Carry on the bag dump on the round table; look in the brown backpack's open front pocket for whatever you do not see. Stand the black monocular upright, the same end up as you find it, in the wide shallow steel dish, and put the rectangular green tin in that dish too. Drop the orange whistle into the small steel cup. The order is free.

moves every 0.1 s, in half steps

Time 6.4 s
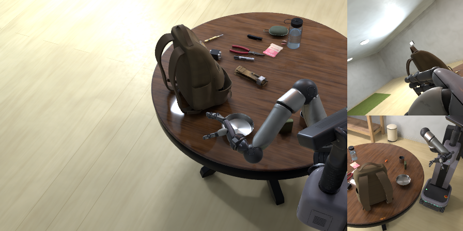C549 R495792479403509521519481596081t513490603i518589604m503590605r489590602e584770494

R500498498
R500496498
R500486498e500486500
R500470498e500470500
R501452498e500454500
R501440498e502444500
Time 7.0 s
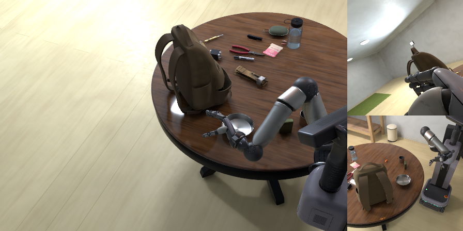C549 R495788479403509520519481596081t513490603i518589604m503590605r489590602e584767494

R501430498e504440499
R500432498e504440499
R500438498e502442500
R500442498e500444500
R500444498e498444500
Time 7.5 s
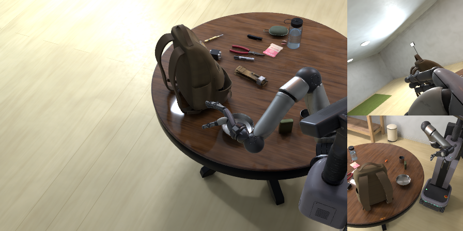C549 R495775479403509520519481596081t513490603i518589604m503590605r489590602e585755494

R500442498e500444500
R500444498e500444500
R500442498e500444500
R500444498e500444500
R499444496e500444500
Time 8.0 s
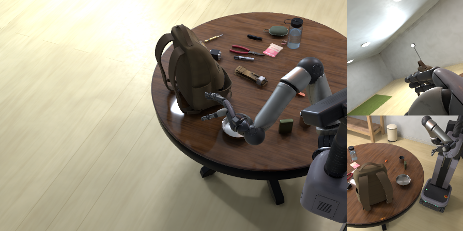C549 R495764480403509520518481596081t513490603i518589604m503590605r489590602e585743494

R499450496e496446501
R501462496e494452500
hold
hold
hold
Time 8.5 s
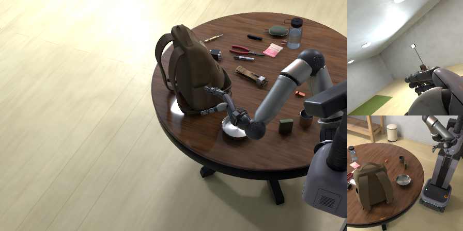C549 R495757479403509520519481596081t513490603i518589604m503590605r489590602e584735494

hold
hold
R500498498i499500500m500493500r500498500
Ri497500500m500474495r500479500
Ri496500500m501455478r501454487
Ri496500500m502456461r502449465
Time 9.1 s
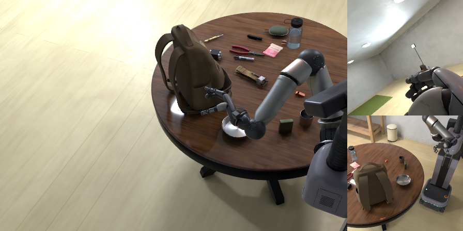C549 R495757479403509520519481596069t513490603i515589604m504554593r490556597e584735494

Rm501473463r502466454
Rm501491478r501489468
Rr501498485
Rm500500497r500500495
R502500501t500504501i500495501
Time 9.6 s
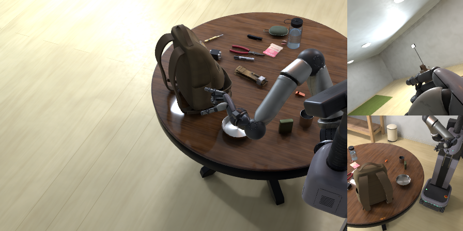C549 R495757479403509520519481596060t513489603i513588604m505537563r492534557e584735494

R510508514500500498500t500512501i500488501m500500499
R519518532497502495500t500509501
R532532554494502491500t500506500i500499499
R543544572493504487500t500504500i500499499
R553554588490504486500t500506500i500496500
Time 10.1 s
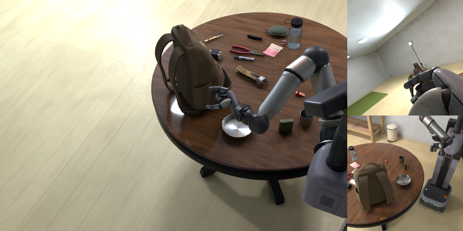C549 R500763489403514521519483597044t513501604i513577605m505537562r491534555e589738500

R560564598490506484500t500515500i500485500m500500498r500500498
R566568605488506485500t500506500i500495500m500499500r500499500
R569572606488506485500t500498500i500504500r500500501
R569574606488506485500t500493500m500500501e601602573
R570574604487506483500e604628568
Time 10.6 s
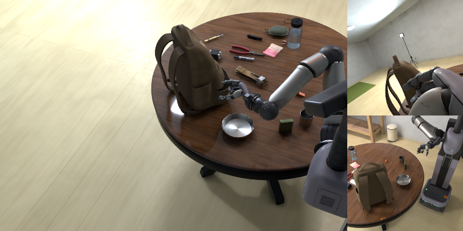C549 R512776508406525523521488597037t513506605i513574606m505536562r491534556e608750514

R572576603490508484500e609656561
R573576599490506484500e607676541
R576578596490508486500e609690522
R582580593490508486500e611696490
R589580591490508486500
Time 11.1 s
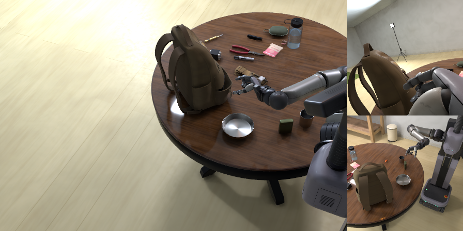C549 R529793531411538525524493597041t513503605i513576606m505537562r491534556e629784522

R594580583493508487500
R598580576493508487500
R601582573493508487500
R605582570493508487500
R607580570495508487500
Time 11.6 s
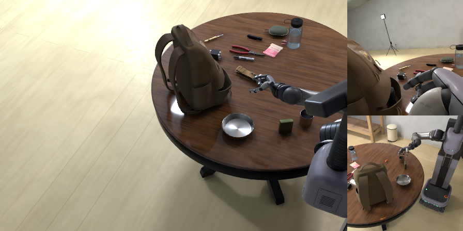C549 R547808545415546526528497596041t513503605i513576606m505537562r491534556e648816507

R606580568495508487500
R606580566495506487500
R608580565493506487500e550520419
R610580565493506489500e549494432
R609578563493508489500e548472446
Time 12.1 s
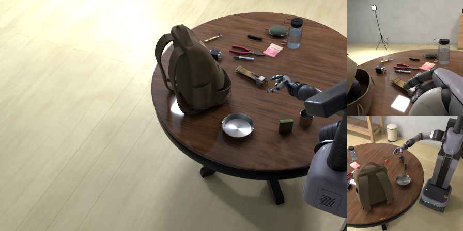C549 R571827560421555527532499595041t513503605i513576606m505537562r491534556e660822489

R609578561495508489500e548446463
R610576561495506489500
R610576561495506489500
R612574560495506489500
R612576558495506487500
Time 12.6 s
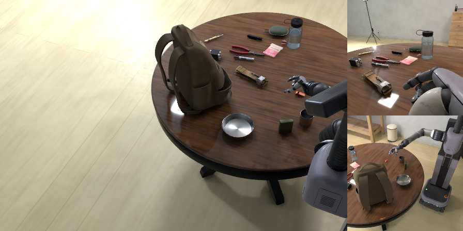C549 R593843573427562528536500593041t513503605i513576606m505537562r491534556e667813483

R613576556495506487500
R613576554495506487500
R613576554495508487500
R604576552495508489500
R582580547496506491500
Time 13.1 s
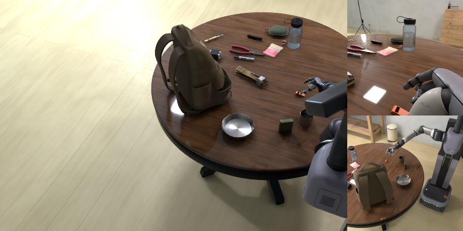C549 R616859584433569529540500592041t513503605i513576606m505537562r491534556e668805486

R554582540496504493500
R522576529
R501560520
R492538510
hold
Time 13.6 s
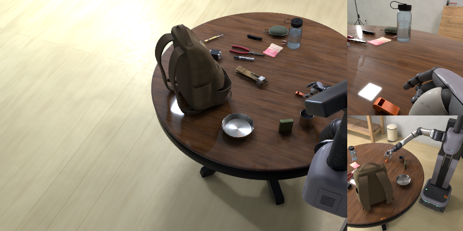C549 R620872589435570529541500591041t513503605i513576606m505537562r491534556e664808493

hold
hold
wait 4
R497496497
hold
hold
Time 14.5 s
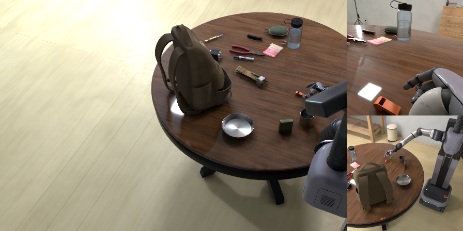C549 R620872589435571529541500591041t513503605i513576606m505537562r491534556e663809493

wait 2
R496500501t500509500i500492500
R493502504t500511500i500489500
R489504505t500511500i500489500
R487504505t500505500i500497500
R485504506t501509499i501490499m500500499r500500499e490520502
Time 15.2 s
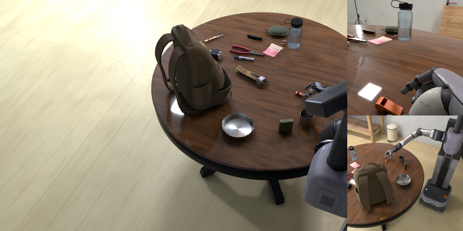C549 R619873590435571529541500591025t513514605i513565606m505537562r491534556e663810493

R485504506t500500499i500496500m500500501e490522502
R487506505t500502500m500500501e490520502
R487506505t501511498i501488497m500500499r500500499e491512504
R487504505502502500500t500500501i500499500m500500499r500500501e491510506
R485504506t499499500i499502500m500500499r500500501e490508509
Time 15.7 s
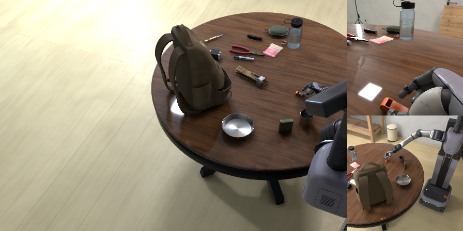C549 R616874592435571529541500591010t514522604i514554604m505537562r491534555e661813494

R485504506t499495501i499507501m500500501e490508509
R485504506e490508509
R487504507e490508509
R487504507e490508509
R487506505e490508509
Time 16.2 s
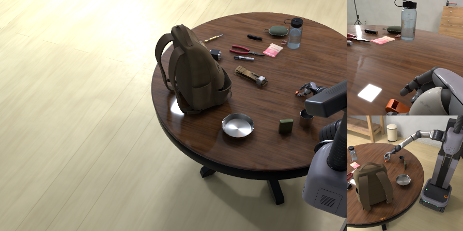C549 R614875593436570530542500591019t513517605i513561605m505537562r491534556e659815495

R487508505e488510509
R489508505e489510507
R491510504
R490510502
R490510502
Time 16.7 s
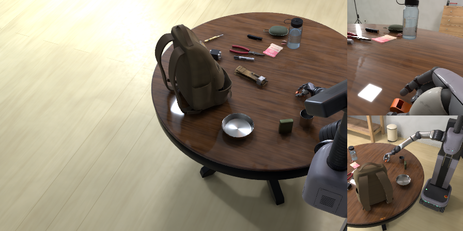C549 R612877594436570530542500591019t513517605i513561605m505537562r491534556e657817496

R490512501
R492512502
R492512502
R492512502
R492512500
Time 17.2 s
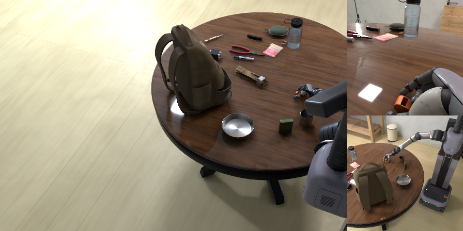C549 R610880595435570530542500591019t514518605i513561605m505537562r491534556e655819497

R500498498
hold
Rt498500500
hold
hold
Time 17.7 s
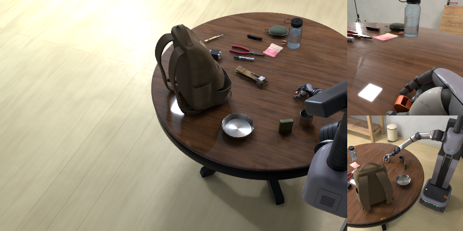C549 R610880595436570530542500591019t513518605i513561605m505537562r491534556e655819497

Rt497500499
R500498498t499505500i500496500
R501496498
R503494497i500496500
Rt500505500i500496500
Rt500504500i500496500
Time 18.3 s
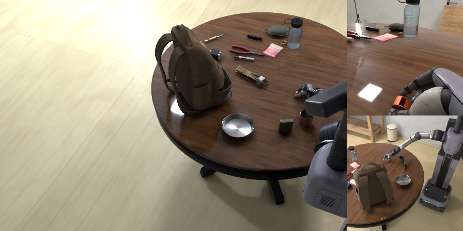C549 R611879595436570530542500591012t513522605i513557605m505537562r491534556e656818497

Rt500504500i500496500
Rt500505500i500496500
Rt500505500i500496500
Rt500501500i500499500
Rt500505498i500495498m500500499r500500499
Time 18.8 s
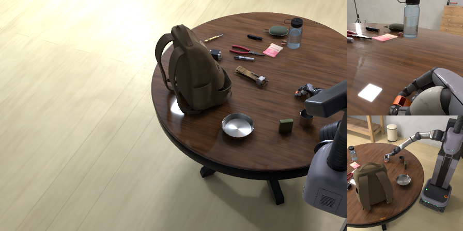C549 R611879595436570530542500591005t513527605i513553606m505537562r491534556e656818497

Rt500510497i501490497m500500497r500500497
Rt501513496i502488496
R500494498t501512496m500500497
R498476499t501513496i502488496m500500497r500500498
R499454496r500500498
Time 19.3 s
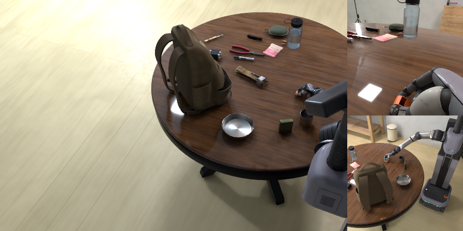C549 R611878595436571530542500591004t513528604i513552605m505537559r491534553e657818497

R497428486m500500497r500500498
R496412468500500498500
R495412433499498496500m500500497r500500498e552468443
R495422400497498495500e557478417
R494434373496498493500e558474405
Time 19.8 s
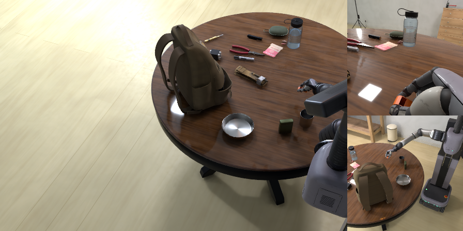C549 R611863586437572529541500591004t513528604i513552605m505537555r491534550e665811489

R493444361498498490500m500501498r500501498e557450407
R492452355498496490500e552428412
R490464358496496493500e542416423
R487484369497496495500e531410443
R486506388497498497500r500501499e517418469
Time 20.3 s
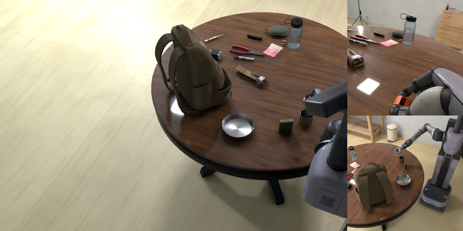C549 R610855558441576527540499592004t513528604i513552605m505538553r491535548e675799472

R484528422e507444494
R484538454e497478513
R488532478e497496513
Re498502509
hold
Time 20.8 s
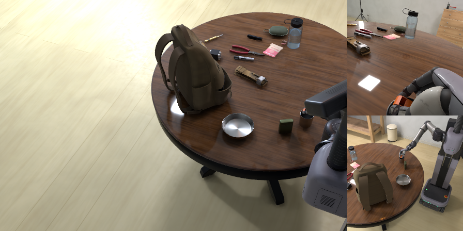C549 R608860548441576526540500592004t513528604i513552605m505538553r491536547e675793472

hold
hold
Rt501512496
Rt501506498i501494498
Rt500499500i500501500
Rt500498500i500502500
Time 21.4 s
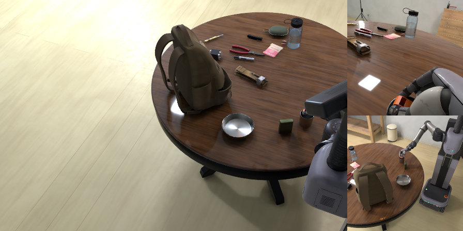C549 R608860548441576525540500592006t513527605i513553605m505538553r491536547e675793472

Rt500497500i500503500
Rt500496500i500503500
Rt500493500i500506500m500499502r500499502
Ri500504500m500500505r500498505
Rm500500505r500498506
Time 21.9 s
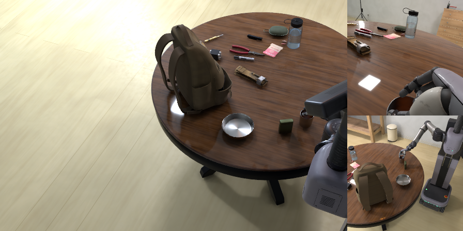C549 R608860548441576525540500592015t512521605i513559605m505537555r491535549e675793472

Rm500500505r500499505
Rm500499504r500500504
R500488500500492498500m500499503
R500470500499480494500m500499503e497436513
R494454491498468490500m500500502e489406521
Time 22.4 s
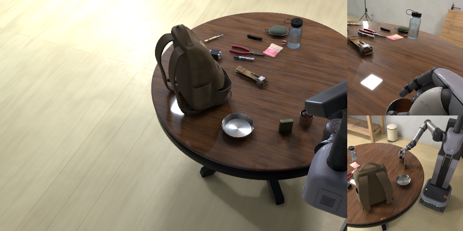C549 R608858548441578522534500594016t512519605i513559605m505536562r491534555e675790473

R480446480497460486500e483392523
R465456468497454486500e477406524
R453470460498452486500e476422527
R450484457499454488500e476442529
R450494459497458488500e477456531
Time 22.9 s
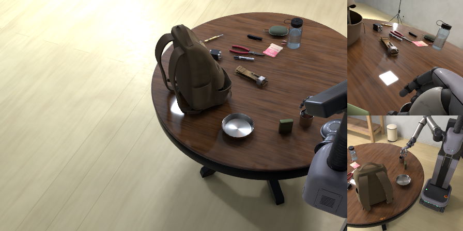C549 R602851541445583503504499600016t512519605i513559605m505536562r491534555e671771477

R463498468498468490500
R477498481
R489498490
hold
hold
hold
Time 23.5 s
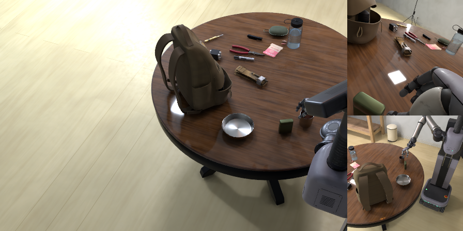C549 R598851538447585496493500600016t512519605i513559605m505536562r491534555e669768480

Ri500501500
Rt500496500i500506501m499500504
Rt500487501i501515501m499505521
Rt500477500i503523500m499526538
Rt500475499i505521499m501548537
Rt500481498m502548523
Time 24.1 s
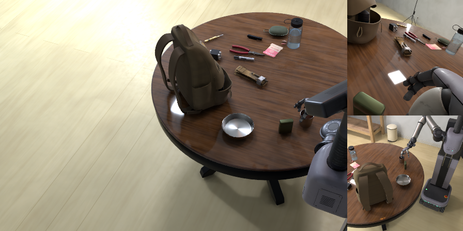C549 R598851538447585496493500600068t512495605i517584606m505568604r491534555e669768480

Ri502508498m500528506
Ri502504499m500513500
hold
hold
hold
R487516497t500511501i500494501m500495499
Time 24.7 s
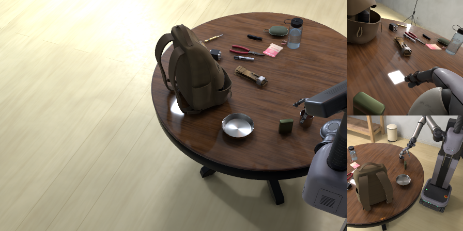C549 R598851538447585496493500600081t512489603i520590604m505589606r491534555e669768480

R475532498t500517501i500488501m500489499
R464550497i500487501m500489500
R460560496t500513500i501488500m500488500
R458564496t500507500i500489500m500488500
R456564497t500507500i500490500m500488500
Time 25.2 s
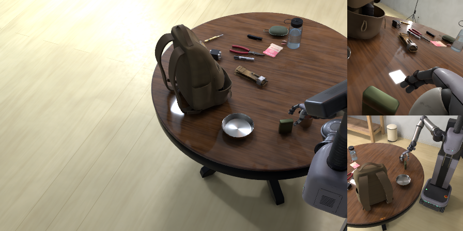C549 R592861537447585496493500600051t512509604i520572605m505573605r491534555e669778487

R460558496t500507500i500499500m500499500
R464550497t500503500i500498500m500498500
R476534496t500502500i500498500m500498500
Rt501506499i500495499m500494499r500500499
R493506498t500501500i500499500m500499500r500500501
